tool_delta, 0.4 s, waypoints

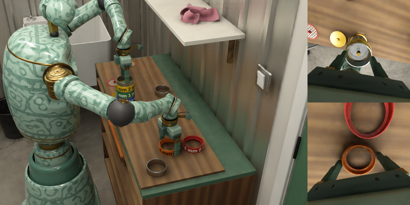R 63 1043 1263, 0 100 -1, 53 -1 -85, 104. L -138 879 1572, 1 100 -1, 29 -1 -96, 71. Base. Camera 1076, 0 55 84, 100 0 0

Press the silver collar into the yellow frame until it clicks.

R501501501 L500500510500499500499 B500500500
